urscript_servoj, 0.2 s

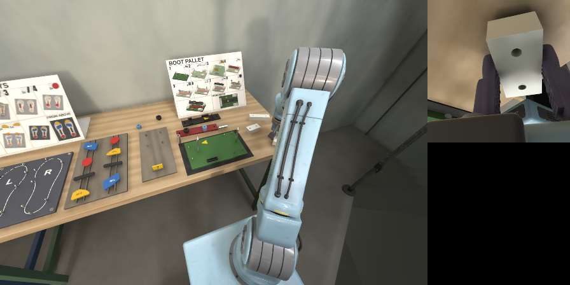R joints 34 32 -5 105 -10 50 -13, 448 -305 887, -1 0 -100, -66 -76 1, 33. Torso joints 460. Camera 15 158 1448, 65 -23 -73, -34 -94 0
servoj([0.5989, 0.5657, -0.0891, 1.8410, -0.1693, 0.8699, -0.2312])
rq_move(140)
set_torso([0.460])

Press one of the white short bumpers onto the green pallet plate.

servoj([0.5217, 0.4887, -0.1337, 1.9011, -0.1534, 0.8941, -0.0803])
rq_move(253)
